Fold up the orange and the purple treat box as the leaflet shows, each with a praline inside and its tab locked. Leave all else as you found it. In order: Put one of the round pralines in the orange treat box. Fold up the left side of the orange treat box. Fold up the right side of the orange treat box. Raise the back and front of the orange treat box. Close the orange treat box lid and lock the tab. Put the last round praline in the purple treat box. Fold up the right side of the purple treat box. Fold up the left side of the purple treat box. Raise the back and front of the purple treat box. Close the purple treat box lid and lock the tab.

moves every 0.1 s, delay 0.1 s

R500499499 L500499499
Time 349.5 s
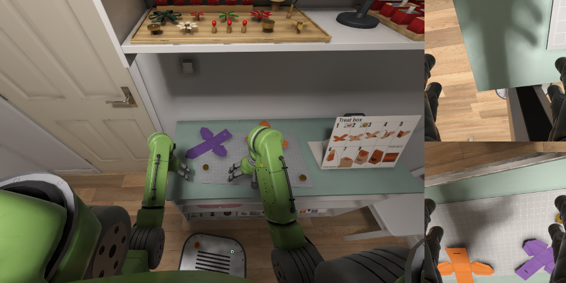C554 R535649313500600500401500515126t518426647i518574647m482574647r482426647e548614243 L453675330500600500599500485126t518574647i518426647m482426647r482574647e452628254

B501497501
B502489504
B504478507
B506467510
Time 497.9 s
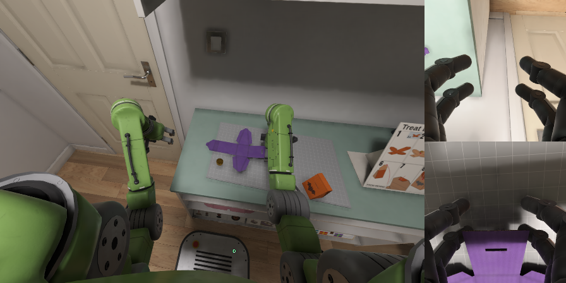C554 R570661348516599496472501404054t518465647i518535647m482535647r482465647e553620276 L445633353506591540401500515052t518534646i518466646m482466647r482533647e449624268

R508500475499511500500
R507500479499509500500
R505502484499507499500
R503505489499505500500
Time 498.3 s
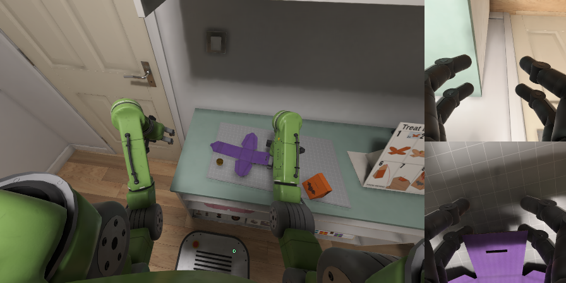C554 R573661338515599493457501410054t518465647i518535647m482535647r482465647e554621269 L445633353506591540401500515052t518534646i518466646m482466647r482533647e449624268

R502509494
R502510498
R501506499
R500502499
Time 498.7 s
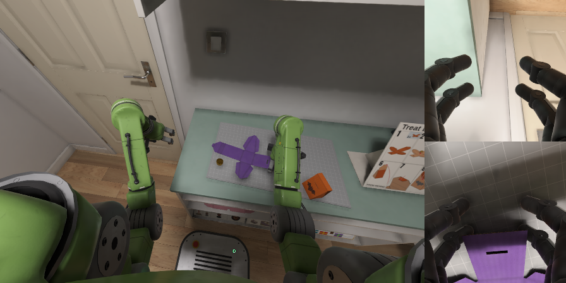C554 R574664335515599492453500412054t518465647i518535647m482535647r482465647e554623266 L445633353506591540401500515052t518534646i518466646m482466647r482533647e449624268

hold
hold
Rt500494500i500505500m500506500r500494500
Rt500489500i500511500m500512500r500487500
Rt500484500i500516500m500520499r500479499
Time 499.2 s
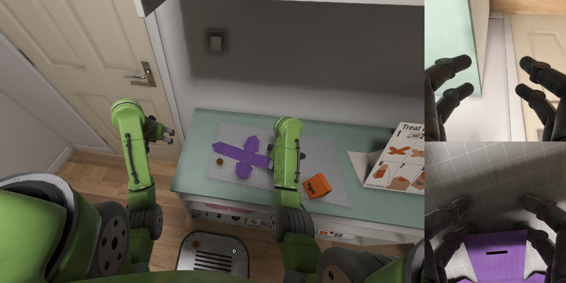C554 R574665335515599492453500412056t518464647i518536647m482536647r482464647e554624266 L445633353506591540401500515052t518534646i518466646m482466647r482533647e449624268

Rt500486500i500514500m500521499r500477498
Rm500512499r500481498
Rm500502500r500494500
Ri500502500m500497500r500504501
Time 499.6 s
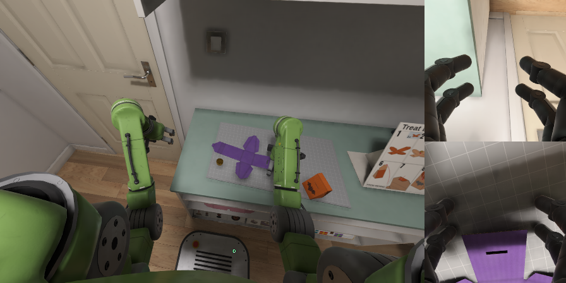C554 R574665335515599492453500412089t518447647i518552647m482557646r482440646e554624266 L445633353506591540401500515052t518534646i518466646m482466647r482533647e449624268

Rr500508501
R497488500503500499500
R492467502508498498500
R489453503511497497500
